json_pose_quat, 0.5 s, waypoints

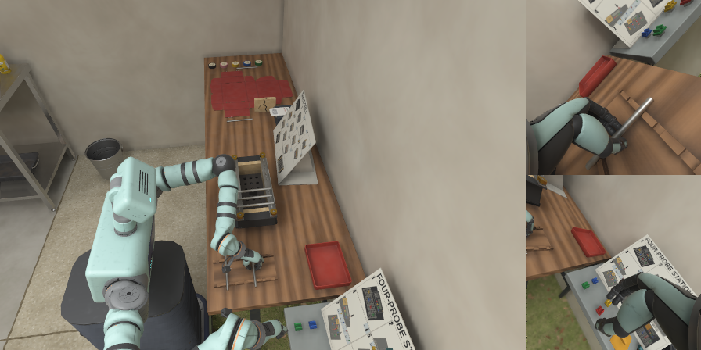R 489 -354 1050, 0 0 -100, 96 28 0, 33, tips 13 17 105, 20 62 105, 5 62 106. L 472 -43 878, 0 0 -100, -100 1 0, 13, tips 12 -26 104, 18 -52 106, 3 -52 105. Base. Camera 430 -666 2026, 9 69 -72, 99 -13 0
{"right": {"position": [0.489, -0.354, 1.050], "rotation": [0.001, -0.599, -0.801, 0.001], "gripper": 0.033, "thumb": [0.013, 0.017, 0.105], "index": [0.020, 0.062, 0.105], "middle": [0.005, 0.062, 0.106]}, "left": {"position": [0.472, -0.043, 0.878], "rotation": [0.001, -0.705, 0.710, 0.001], "gripper": 0.013, "thumb": [0.012, -0.026, 0.104], "index": [0.018, -0.052, 0.106], "middle": [0.003, -0.052, 0.105]}, "base": [0.000, 0.000, 0.000]}

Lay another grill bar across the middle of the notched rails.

{"right": {"gripper": 0.032, "thumb": [0.013, 0.017, 0.104], "middle": [0.005, 0.061, 0.105]}, "left": {"gripper": 0.000, "thumb": [0.012, -0.030, 0.104], "index": [0.018, -0.046, 0.105], "middle": [0.003, -0.046, 0.105]}}
